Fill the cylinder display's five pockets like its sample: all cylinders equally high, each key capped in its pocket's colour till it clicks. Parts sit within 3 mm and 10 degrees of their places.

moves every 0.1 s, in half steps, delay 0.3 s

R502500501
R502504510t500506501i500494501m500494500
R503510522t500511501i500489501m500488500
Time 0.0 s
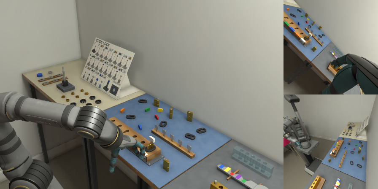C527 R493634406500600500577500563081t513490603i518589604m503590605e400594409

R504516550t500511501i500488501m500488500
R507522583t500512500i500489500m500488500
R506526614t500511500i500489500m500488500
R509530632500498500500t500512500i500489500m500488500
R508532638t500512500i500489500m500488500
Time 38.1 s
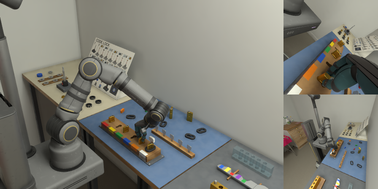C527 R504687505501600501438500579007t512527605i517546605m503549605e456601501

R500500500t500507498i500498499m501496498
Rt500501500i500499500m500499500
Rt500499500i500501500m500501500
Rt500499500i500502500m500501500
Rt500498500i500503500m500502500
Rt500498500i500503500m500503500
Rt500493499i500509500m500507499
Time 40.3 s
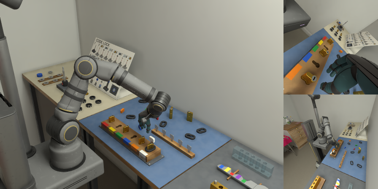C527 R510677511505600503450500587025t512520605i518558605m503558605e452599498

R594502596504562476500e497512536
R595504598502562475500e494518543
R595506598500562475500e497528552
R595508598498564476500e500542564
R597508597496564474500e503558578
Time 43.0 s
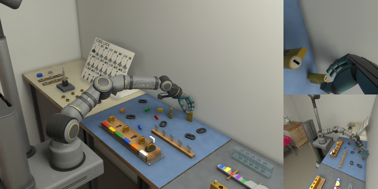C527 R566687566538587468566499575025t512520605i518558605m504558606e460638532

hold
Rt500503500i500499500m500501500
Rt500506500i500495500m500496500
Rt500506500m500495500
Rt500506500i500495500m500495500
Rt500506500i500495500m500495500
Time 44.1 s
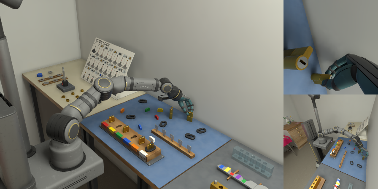C527 R566690566538587467566500575012t512527606i518552606m503551606e460639533

R500498500m500497499
R500486500
R500472498i499493498m500496499
R492458492500506500500t501511497i499492498
R480452485500514500500m501496498
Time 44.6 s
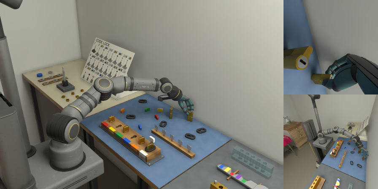C527 R566690566537587467566500575010t512529605i518552605m503552605e460639532

R458452471500530500500t501512496
R435454455498548499500e420494535
R414458439498562499500e403510541
R402458430498572499500
R399460427498576499500
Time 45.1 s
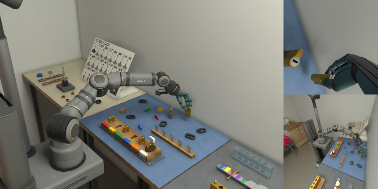C527 R559680561532587461577500563010t512529605i518552606m504551605e451635536

R396464425496576499500
R398472423496576499500
R397480421496578501500e447532511
R397490421496578501500e459538510
R398500423496578501500
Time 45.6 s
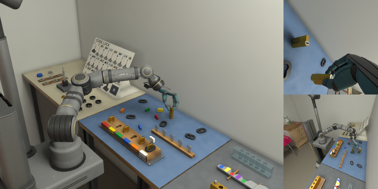C527 R538672546509586450598500518010t512529605i518552606m504551605e435638541

R398508423496576501500
R399514420497576503500
R407518427497570503500e476526502
R420520436497562503500e484526502
R441522453499546502500e486526501
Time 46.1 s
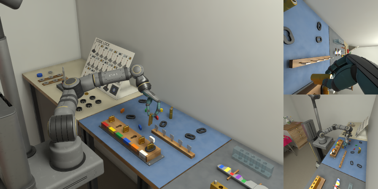C527 R513672529479585452591499459010t512529605i518552606m504551605e424645543

R461522467499532502500e494520501
R479520483t502511497i499491497m500495498e496514501
R492516492e498508500
R500510498e500502500
hold
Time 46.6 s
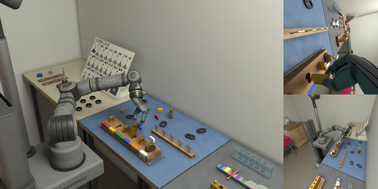C527 R497676517461584463569500427010t512529605i518552606m504551605e420650543

hold
R501500498
hold
R501500498500502500500
R502502500500502494500
R500506502503504487500
R500508502502502485500
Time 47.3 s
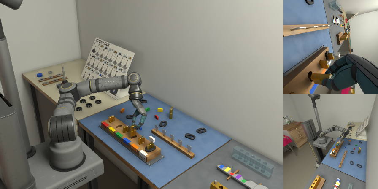C527 R497679517460584463568500426010t513528605i518552606m504551605e419651544

R500510500502502491500
R500510498
R501510498
R502510500
R502512500
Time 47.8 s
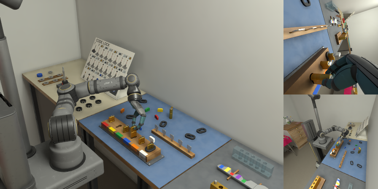C527 R497680517466587465566496425010t513528605i518552606m504551605e417653543

R502512500
R502510500t500512496m500497498
R502510500
R501510498
R501510498
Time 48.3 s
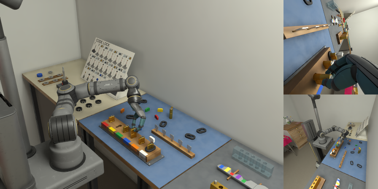C527 R497683517466587465566496425010t513528605i518552606m504551605e417654543

R501510498
R500510500
R500510500
R502508500
hold
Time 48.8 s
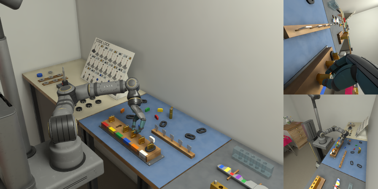C527 R497686517466587465566496425010t512529605i518552606m503551605e416655543

hold
Rt501511497i500492497
Rt501505499i500496499m500498500
Rt501500500i500501500m500501500
Rt500499500
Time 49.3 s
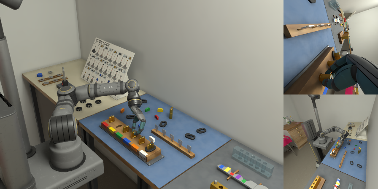C527 R497687517466587465566496425010t512529605i517552606m503551605e416655543

Rt500499500i500502500m500502500
Rt500498500i500502500m500502500
Rt500497500i500504500m500503500
Rt501493500i500505500m500506500
Rt501495500m500504500
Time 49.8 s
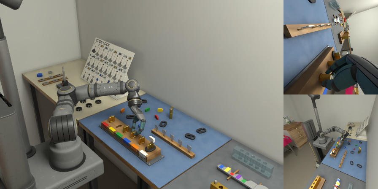C527 R497687517466587465566496425014t512526605i518553606m503553605e416655543

Rt501497499i500502500
hold
hold
hold
R500486498
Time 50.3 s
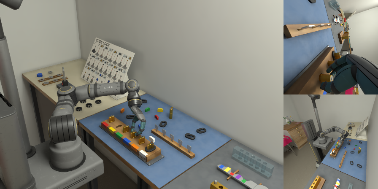C527 R497687517466587465566496425025t513521605i518558606m503558605e416655543

R500462498e500492500
R501442498
R502432500
R502432500
R502432500
R501432498
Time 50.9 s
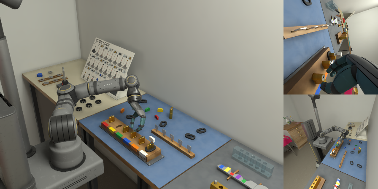C527 R497680517466587465566496425025t513521604i518558606m503558605e417654543

R501432498
R501432498e512474497
R502432500e514476497
R502432500e516474496
R502432500e513470495
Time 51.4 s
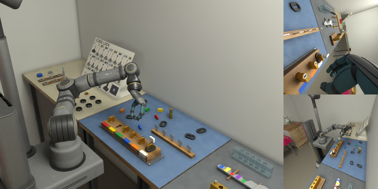C527 R497663517466587465566496425025t513521604i518558606m503558605e419645543

R501448498e511476495
R500472498
hold
R502498500
hold
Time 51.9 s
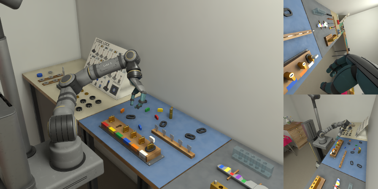C527 R497650517466587465566496425025t513521604i518558606m503558605e422639542

hold
R504502499
R510506498497500503500
R521514495493500506500e516494500
R537524491488498509500e529488499
R553536491484496510500e538482497
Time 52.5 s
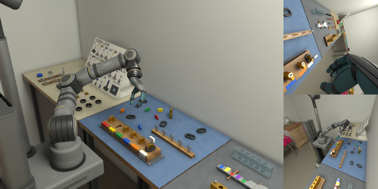C527 R497650517466587465566496425025t513521604i518558606m503558605e422639542

R566546492481492513500e550480494
R576556497481488515500e561476489
R582562508485482516500e568472483
R588568521493474512500e569470478
R590566537500468508500e567468473
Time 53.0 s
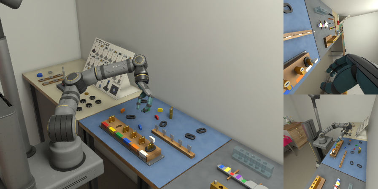C527 R505656515461581456568493427025t513521604i518558606m503558605e429637541

R588560556509462502500e566464467
R586546577519460495500e562462462
R580526597530460488500e558464459
R572504614541462483500e551466458
R559486625548468480500e544474462
